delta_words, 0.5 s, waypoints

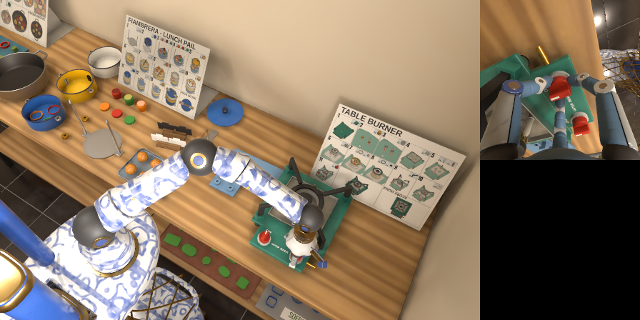R 186 1159 462, -1 100 -1, -100 -1 -8, 27, tips 0 -21 144, 19 10 144, -19 11 144. Base. Camera 2079, 1 81 58, 100 -1 0

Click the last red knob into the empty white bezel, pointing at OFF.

R left 1 up 5 away 1 tipleft 1 close 15t500521489i473485483m529484482 B500500500
